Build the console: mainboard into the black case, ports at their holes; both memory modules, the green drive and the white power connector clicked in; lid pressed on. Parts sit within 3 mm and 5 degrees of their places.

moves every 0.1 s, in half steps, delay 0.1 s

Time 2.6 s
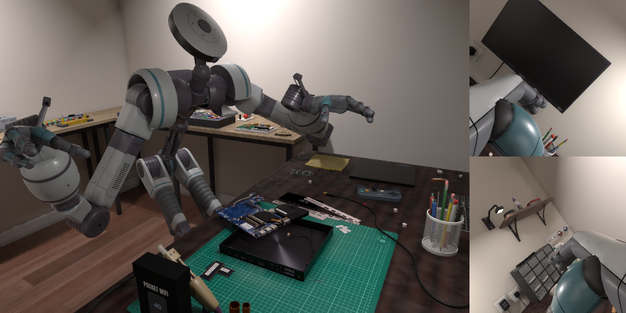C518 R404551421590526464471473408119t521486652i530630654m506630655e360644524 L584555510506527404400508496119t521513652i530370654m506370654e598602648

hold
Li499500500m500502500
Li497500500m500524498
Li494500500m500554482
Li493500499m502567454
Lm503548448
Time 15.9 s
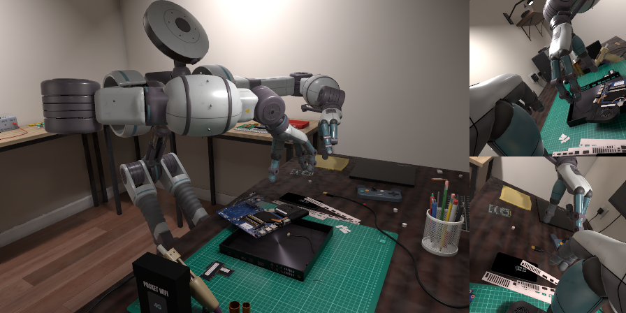C518 R537590486500600504581498558119t521486652i530630654m506630655e411527430 L573587519493591459516542589083t521514652i522375654m508445593e580546678

R496512483494498499500e497486502
R499510486496498501500e498490501
R500508490497498500500e502488503
R501504494
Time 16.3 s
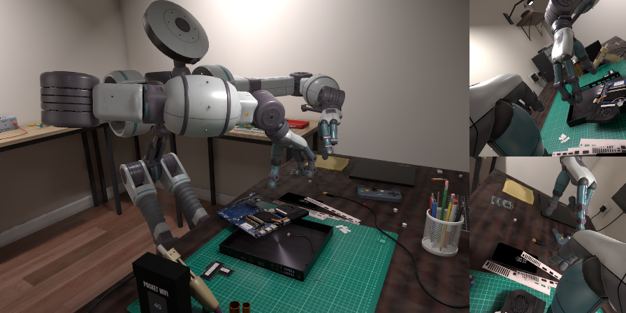C518 R536593482500600501580499560119t521486652i530630654m506630655e411524431 L573587519493591459516542589083t521514652i522375654m508445593e580546678

R499504498
hold
hold
L500502500i499500500
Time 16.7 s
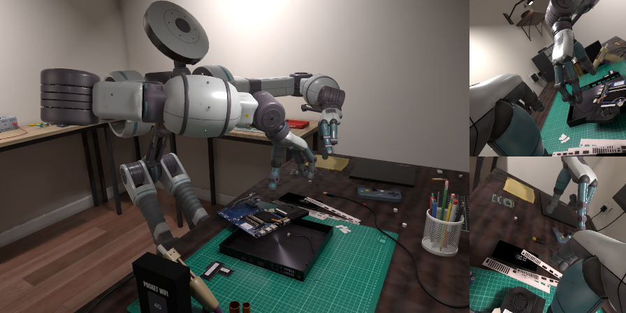C518 R536594482500600501580500561119t521486652i530630654m506630655e411523431 L573586519493591459516542589083t521514652i522375654m508445593e580546678

R499508498t500503501i500497501m500496500 L500508500t500497501i499504500
R499516498498500501500t500507501i500493501m500493500 L499514498t500493501i500507500
R499522498t500510501i500490501m500490500 L499516498t500490501i500510500
R499522498t500511500i500490500m500489500 L499516498t500489501i500510500
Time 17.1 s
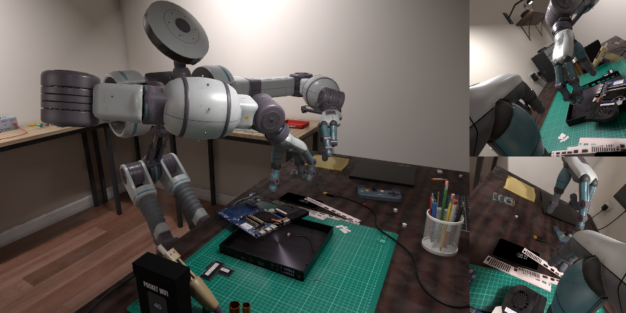C518 R536596481500600500579500561113t522492653i530624655m506625654e411524431 L573588519493591459516542589075t522509653i521381655m508445593e580547677

R499522498t500510500i500490500m500489500 L499518498t500490500i500510500
R499520498499500498500t500510500i500490500m500489500 L499516498t500490500i500510499
R499514498t500506500i500496500m500495500 L499510498t500489500i500511494
Rt500505500i500497500m500495500 L500504500t500490499i502511488
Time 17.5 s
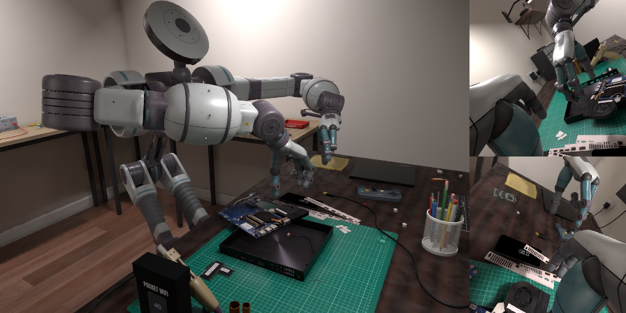C518 R536600481500600499579500561087t522504653i530611655m506611654e411526430 L573591519493591459516542589055t522496653i521395654m508445593e580547677

Rt500504500m500499500 Lt500490493i502510484
Rt500516500i500491500m500495500 Lt502489487i503508487
Rt500501500i500499500m500499500 Lt502490483i502508493
Ri500500499 Lt502493486i502509497
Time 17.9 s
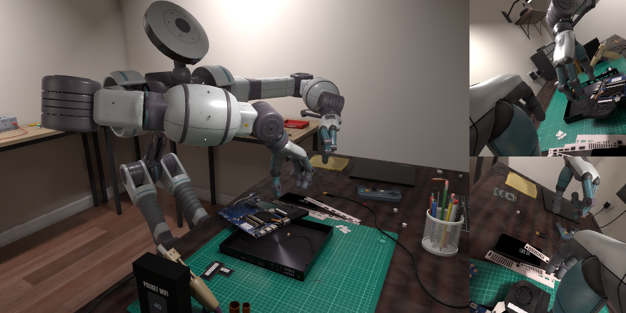C518 R536600481500600499579500561072t522514653i530606655m506608654e411526430 L573592519493591459516542589033t523481644i524409636m508445593e580547677

Ri500503500 Lt500493492i501510499
Lt500492497
Lt500491499i500505500
Lt500493500i500504501
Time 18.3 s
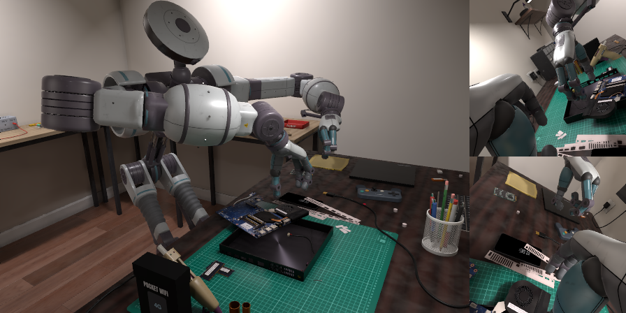C518 R536600481500600499579500561079t521509653i530608655m506608654e411526430 L573592519493591459516542589019t524472633i526419635m508445593e580547677

Lt500493500i500503500
Lt500499500i500501500
Lt501496498i502508497m500500498
Lt500501500i500501500m501500500
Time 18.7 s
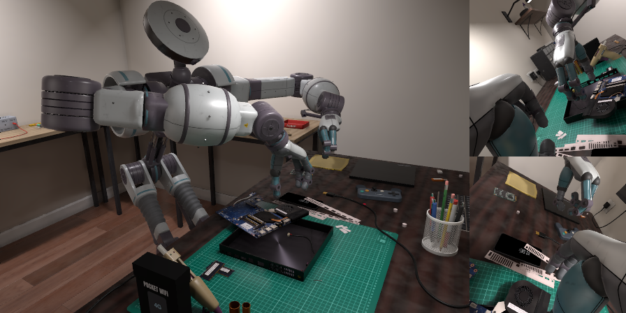C518 R536600481500600499579500561079t521508653i530608655m506608654e411526430 L573592519493591459516542589011t524465633i526422635m508445593e580547677

Lt500498500m500500501
R502518506t500499500e506500501 Lt500498500i499500500m500500501
R504544512e516514500 Lt501490496i502509496m500500497
R507566518501500502500e523524500 Lt500498500i500499500m500501500
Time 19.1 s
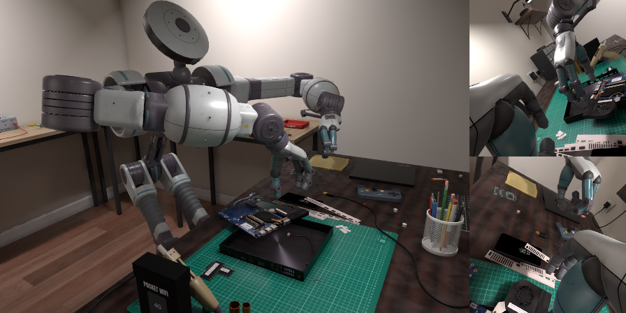C518 R536602482500600499580500561080t521508653i530608655m506608654e411526430 L573591519493591459516542589007t524462633i527425635m508445593e580547677

R508570519e526530500 Lm500500501
R507554515e521522501
R503526508e504510499
Re503502500
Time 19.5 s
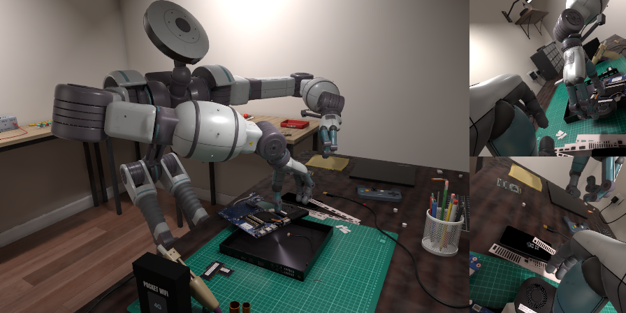C518 R537614485499600500580501561080t521508653i530608655m506608654e416531430 L573592519493591459516542589006t524461633i527423635m508446593e580547677

hold
hold
hold
hold
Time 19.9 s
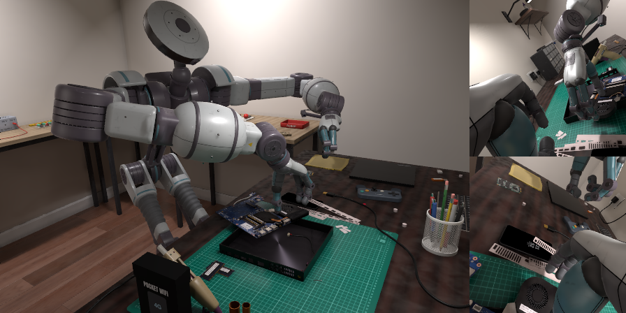C518 R537615485500600500580500561080t521508653i530608655m506608654e416531430 L573592519493591459516542589006t524461633i527423635m508445593e580547677

R499502498
R499506498
R502508499
R502510499
R502510499
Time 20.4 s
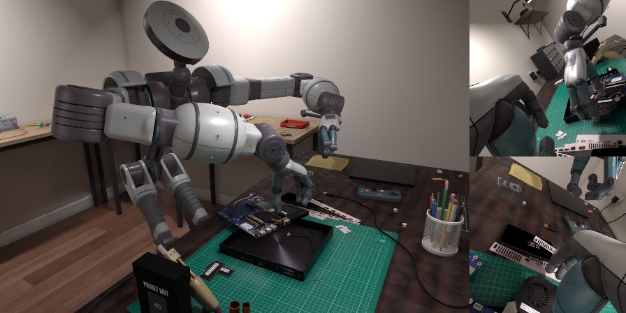C518 R537615485500600500580500561080t521508653i530608655m506608654e416532430 L573592519493591459516542589006t524461633i527423635m508445593e580547677

R500510500502500499500
R500508500
R499510498
R500500500
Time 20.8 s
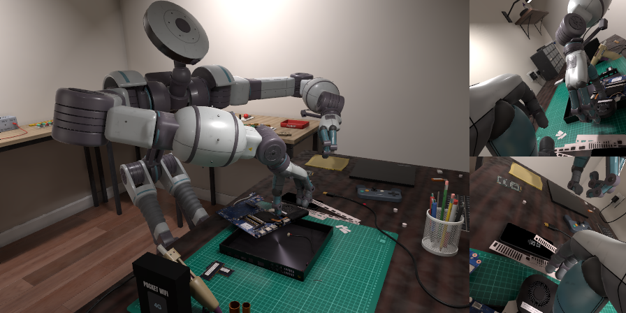C518 R537617485500600501580500561080t521508653i530608655m506608654e416533430 L573592519493591459516542589006t524461633i527423635m508445593e580547677

hold
hold
hold
hold
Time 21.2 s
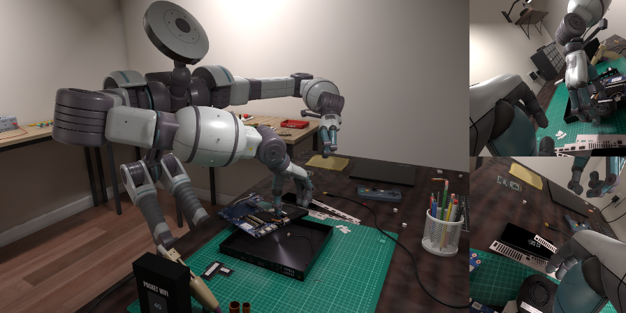C518 R537617485500600500580500561080t521508653i530608655m506608654e416533430 L573592519493591459516542589006t524461633i527423635m508445593e580547677

hold
R500498500i500499500m500498500
R500496500i500496500m500495500
hold
Ri500496500m500495500
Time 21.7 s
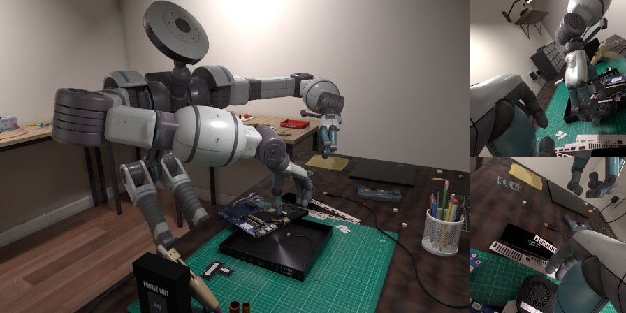C518 R537617485500600501580500561078t521508653i530606655m506605654e416533430 L573592519493591459516542589006t524461633i527423635m508445593e580547677

Ri500496500m500495500
Ri500496500m500495500
Ri500496500m500495500
Ri500495500m500495500
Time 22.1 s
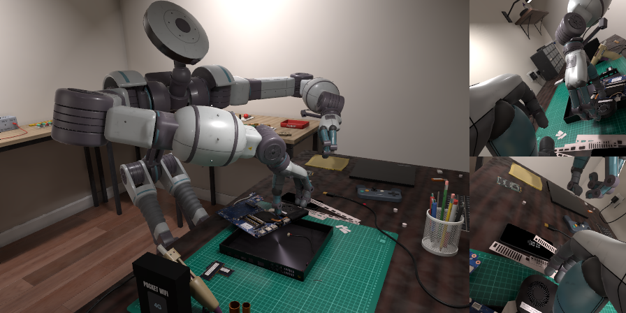C518 R537617485500600501580500561072t521507653i530601655m506599655e416533430 L573592519493591459516542589006t524461633i527423635m508445593e580547677

Ri500495500m500495500
Ri500495500m500495500
Ri500494500m499500500
Ri500494500m500501500
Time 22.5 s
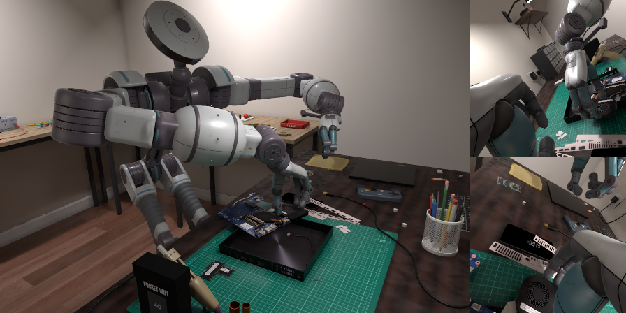C518 R538616485500600501580499561067t521507653i530595655m506594655e416533430 L573592519493591459516542589006t524461633i527423635m508445593e580547677

Ri500494500
Rt500509500i500495499m500497499
hold
Rm500496500
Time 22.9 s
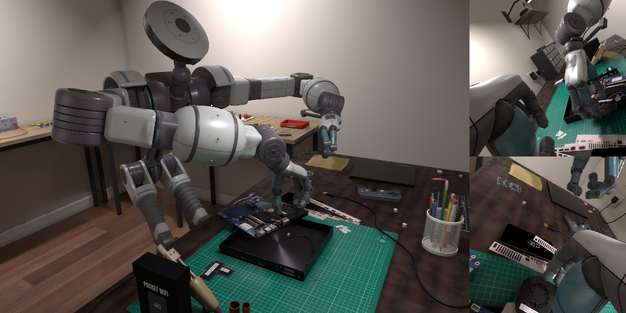C518 R538616485500600501580499561062t521510653i530590655m506593654e416533430 L573592519493591459516542589006t524461633i527423635m508445593e580547677

Rt500508500i500496500m500496500
Rt500508500i500495500m500495500
hold
Rt501506500i500495499
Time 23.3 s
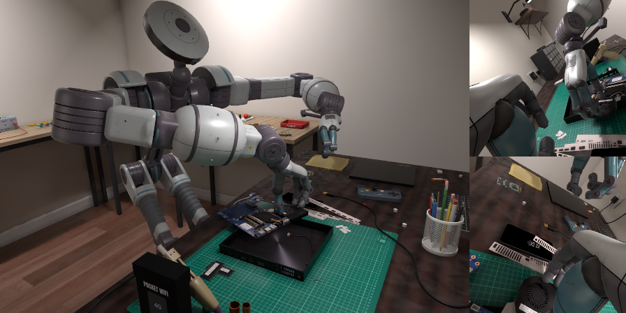C518 R538616485500600500580500561052t521516653i530587655m506591655e416533430 L573592519493591459516542589006t524461633i527423635m508445593e580547677

Rt501508500m500496499
Rt501509499i500495499
Rt501510499i500494499m500495499
hold
Rt501512499i500493498
hold
Rt501514499i500492498m500494498
hold
Rt501516498i500490498m500493498
hold
Rt501518498i500489498
hold
Rt501520498i500488497m500492498
hold
Rt502521496i500487496m500491497
Rt502522496i500486496
Rt502523496
Rt502525496i500485496m500490497
hold
Rt502527496i500484496
hold
Rt502529495i500483495m500489497
hold
Rt502530495i500481495
Rt503531494m500488496
Rt503532494i500480494
Rt503533493
hold
Rt503535493i500479494m501487496
Rt503536492i500478493
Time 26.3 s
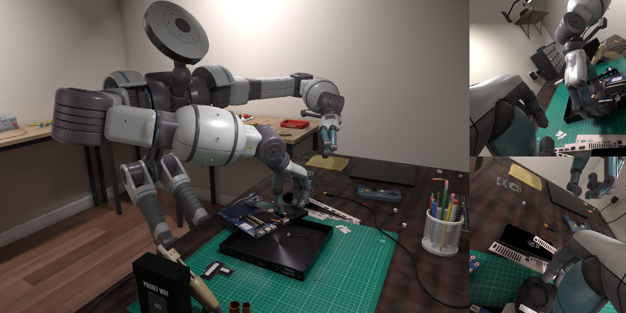C518 R538616485500600501580500560052t521517653i530586654m506591655e416533430 L573592519493591459516542589006t524461633i527423635m508445593e580547677

hold
Rt503538492i499477493m500486496
R500498500
R500488500
R499478498 L500498500
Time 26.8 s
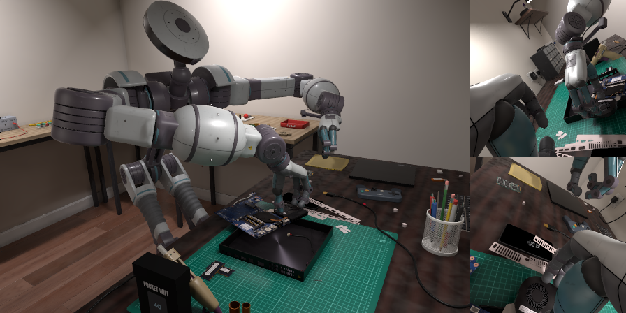C518 R537616485500600501580500560052t521517653i530586654m506591655e416533430 L573592519493591459516542589006t524461633i527423635m508445593e580547677

R495472494
R487474487498508501500 L495498494
R478480476498520501500e466468499 L486504483502502499500
R471486467498530501500e453460499 L477510467
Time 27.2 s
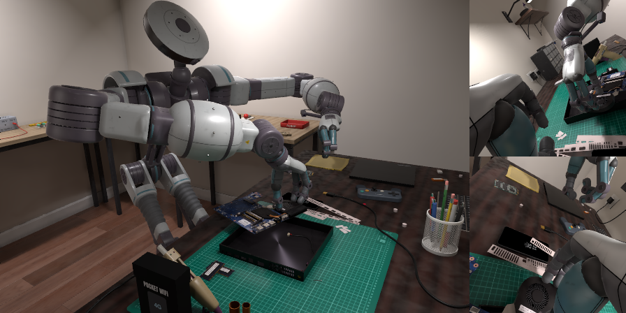C518 R536611483500600500582500558051t520517653i530586654m506591655e413531430 L572591518493591459516542589006t524461633i527423635m508445593e580547677

R465490459500534500500e447460501 L468516454504502499500
R461494457501534502500e448460503 L463518447504504499500
R459494456500534503500 L461518444506504498500
R462494456500536503500 L460518447506504498500
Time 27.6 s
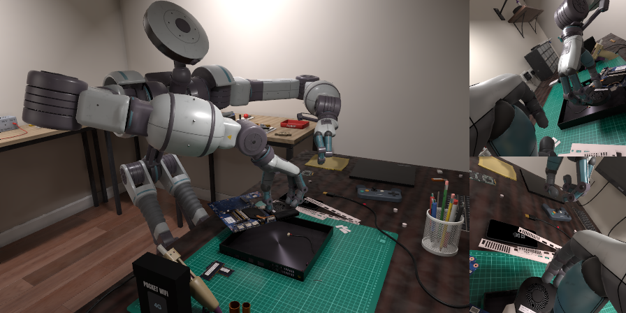C518 R529610475501600501593499537051t520517653i530586654m506591655e403524430 L566595509492592461519539590006t524461633i527423635m508445593e585549668

R462494456498536501500 L460518447504504499500
R461492457498534501500e450482504 L462518446504504499500
R461492457498534501500e450486504 L461518444504504499500
R462494456501534502500e453490505 L460518447504504499500
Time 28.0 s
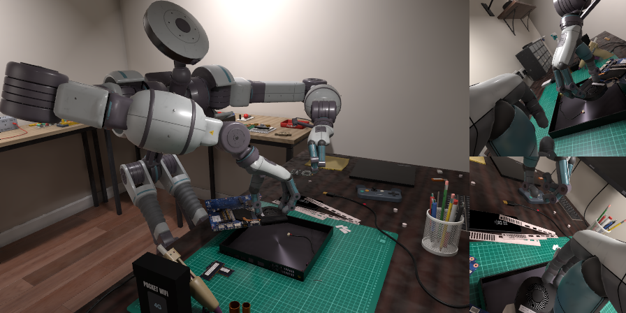C518 R521609466501600500599499514051t520517653i530586654m506591655e393520430 L558599498492593465521536591006t524461633i527423635m508445593e591552654

R462494456501536502500e453494505 L460516447504502499500
R461494457500536503500e455498505 L460518447506502498500
R462492459500534503500e455504505 L462518446506504498500e516508424
R461494457500534503500e457506504 L462518446e511508424
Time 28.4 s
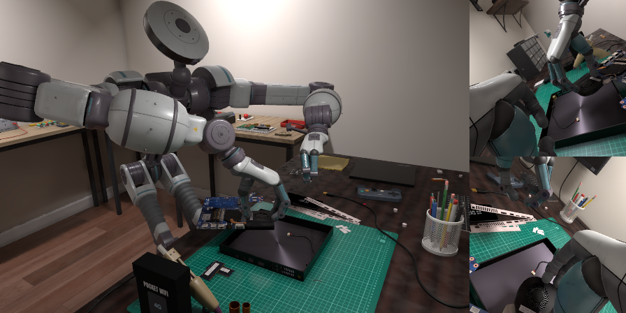C518 R513608457501600500599499489051t520517653i530586654m506591655e382519431 L550602488492595469524532592006t524461633i527423635m508445593e595555639

R462494456498534501500e457508504 L462518446504504499500
R461494457498534501500e461506506 L460520447504504499500
R462494459501534502500e464506506 L460518447504504499500
R462494456501536502500e467504506 L460518447504504499500
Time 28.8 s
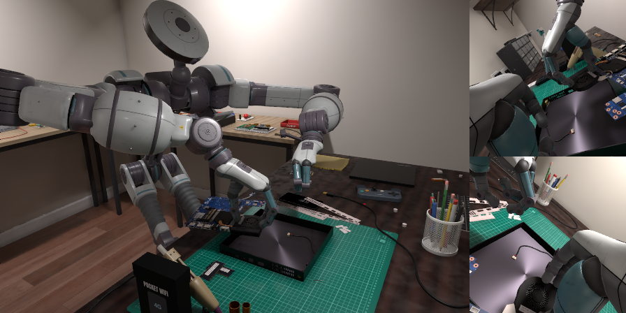C518 R506607448501600500594499465051t520517653i530586654m506591655e373521432 L542606477492596473527529592006t524461633i527423635m508445593e597557624

R462494456500536503500e469500507 L462516446503504498500
R471496467500528503500e478498505 L469516458503502498500
R485496484e491502502 L484508480
Re497498500 L496498495
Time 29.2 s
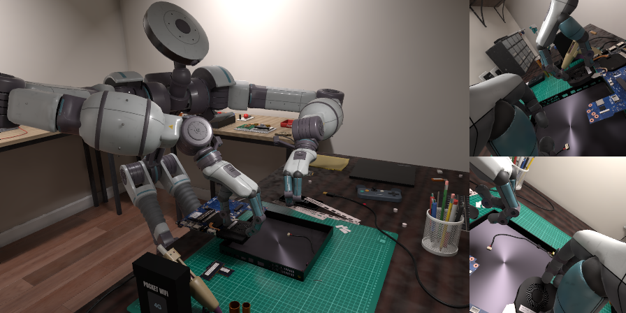C518 R499607441501600500584500446051t520517653i530586654m506591655e367522433 L536610468492597476529526592006t524461633i527423635m508445593e597560609

hold
hold
hold
hold
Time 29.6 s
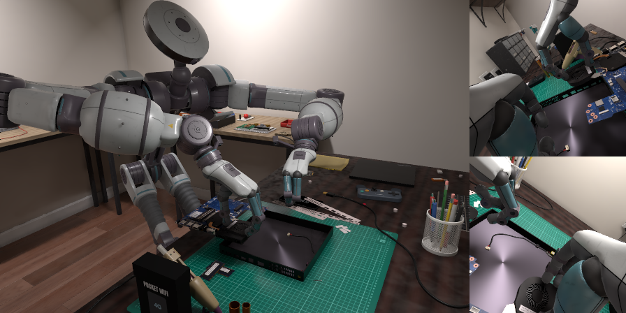C518 R499606441500600500584500446051t520517653i530586654m506591655e367522433 L536609468492597475529526592006t524461633i527423635m508445593e597560608

L495522484515504496500
L491546469528510490500
L486562457536512487500
L490558459534510488500
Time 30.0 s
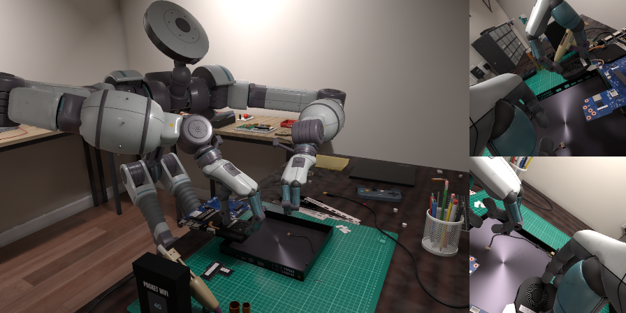C518 R499606441500600499584500446051t520517653i530586654m506591655e367522433 L535615465495599487533514593006t524461633i527423635m508445593e597559601

L493536475522506493500
hold
R500496503
L500498503
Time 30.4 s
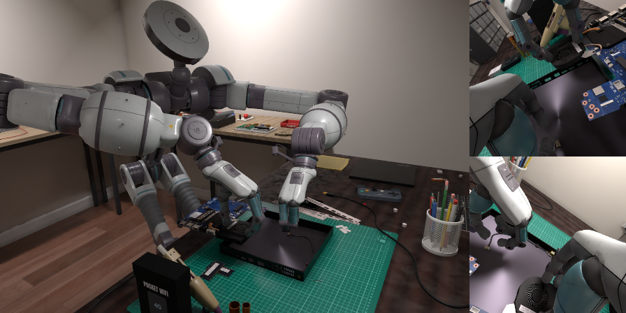C518 R499607441500600500584500446051t520517653i530586654m506591655e367522433 L534622461500600500537500593006t524461633i527423635m508445593e594558587

hold
hold
hold
L500500500
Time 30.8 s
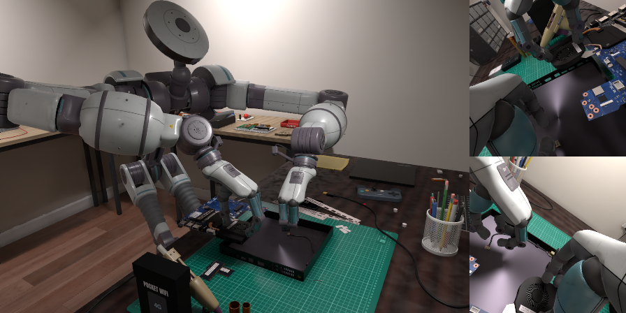C518 R499607441500600500584500446051t520517653i530586654m506591655e367522433 L534622461500600500537500593006t524461633i527423635m508445593e594558587

hold
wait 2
L500502500
L500508500
L500512500e500496497
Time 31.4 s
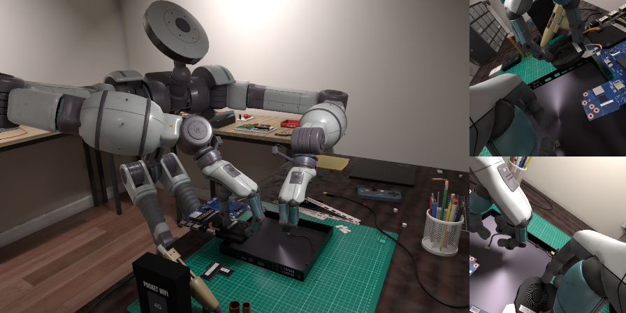C518 R499607441500600500584500446051t520517653i530586654m506591655e367522433 L534622461500600500537500593006t524461633i527423635m508445593e594558587

L500512500e501500502
L500510500500498500500e500502500
L500510503
L500512503
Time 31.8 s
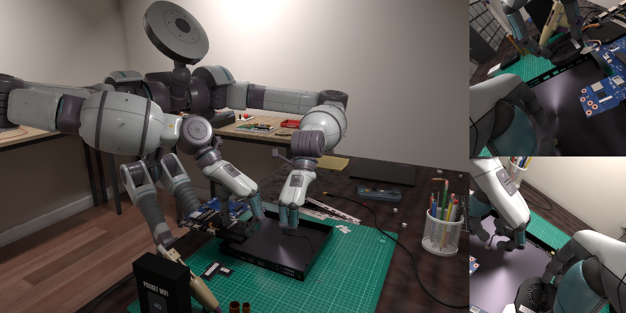C518 R499607441500600500584500446051t520517653i530586654m506591655e367523433 L534624461500600500537500593006t524461633i527423635m508445593e594559586

L500512500500498500500
L500512500
L498512501
L500512503
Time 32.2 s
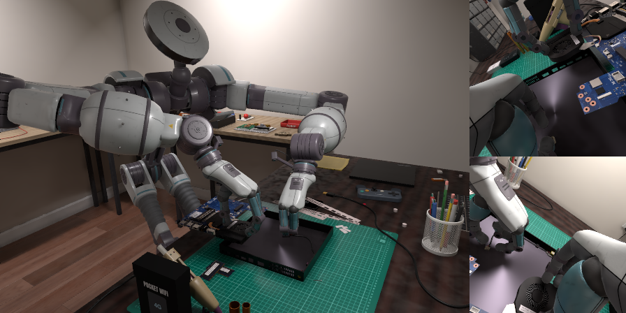C518 R499607441500600500584500446051t520517653i530586654m506591655e367523433 L534627461500600500535500594006t524461633i527423635m508445593e594560587

L501512502499498498500
L501512502
L498512501
L500512500500498500500
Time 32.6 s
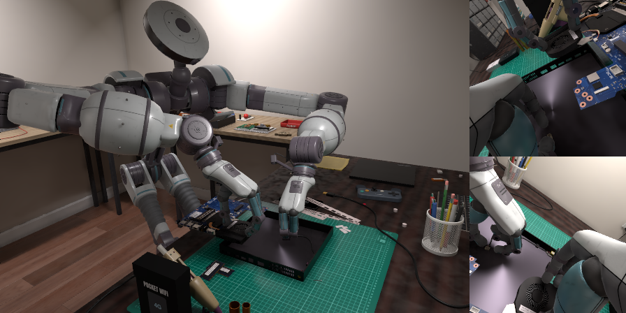C518 R499607441500600500584500446051t520517653i530586654m506591655e367523433 L534629461500600500535500594006t524461633i527423635m508445593e594561587

L500512500
L500500500500500500500
hold
hold
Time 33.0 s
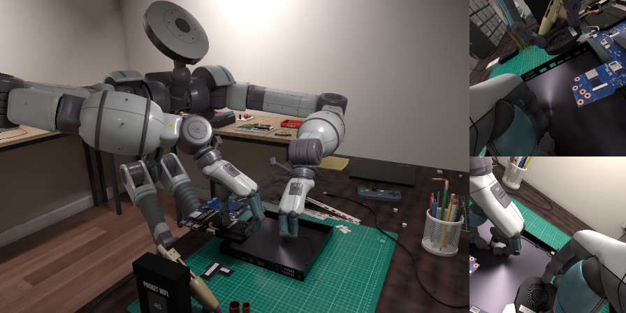C518 R499606441500600499584500446051t520517653i530586654m506591655e367523433 L534630461500600500534500594006t524461633i527423634m508445593e594562587

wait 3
Lt500499500i500499501
Lt500495500i500503500
Lt500494500i500504500
Li500505500
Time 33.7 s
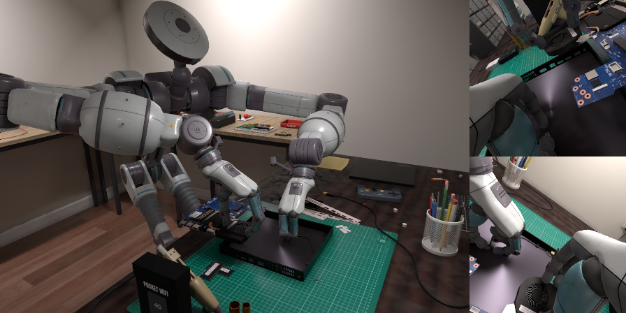C518 R499607441500600500584500446051t520517653i530586654m506591655e367523433 L534630461500600500534500594003t524459633i527424635m508445593e594562587

Lt500497500i501504500
Lt500498500i501504500
Lt500497500i501504500
Lt500501500i500501500
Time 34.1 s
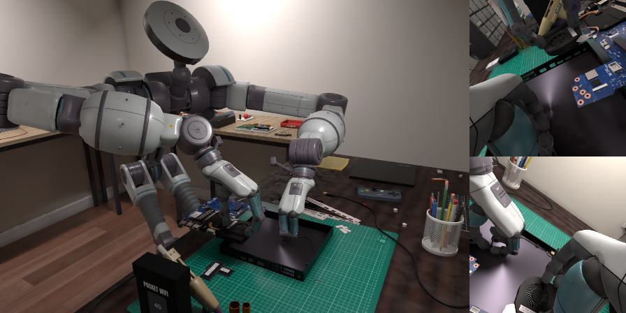C518 R499607441500600500584500446051t520517653i530586654m506591655e367523433 L534630461500600500534500594000t524455633i528429635m508445593e594562587

Lt500499499i500502499m500500497
Lt500498498m500501496
Lt500496499i500503499
Lm500500496
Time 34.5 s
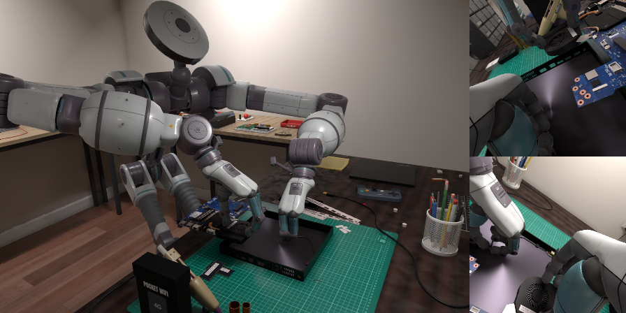C518 R499607441500600500584500446051t520517653i530586654m506591655e367523433 L534630461500600500534500594000t524455633i527430635m509446590e594562587

hold
hold
L504484499
L509466498500502500500
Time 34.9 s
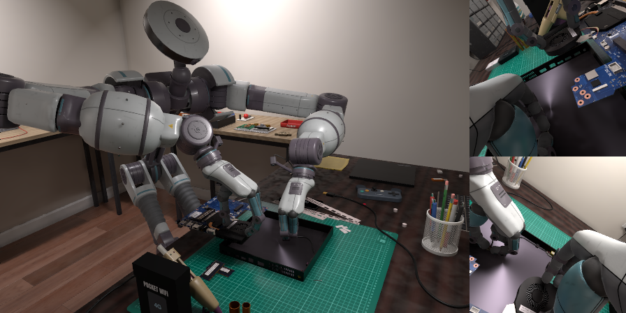C518 R499607441500600499584500446051t520517653i530586654m506591655e367523433 L534630461500600500534500594000t524454633i527430635m509446587e594562587

L525456490497510502500i501504498m500500499
R500500500 L542460485491520505500t501496498
R509502498 L555466479488528507500
R522504495 L561470477488530507500t501495497i501506497m500500498
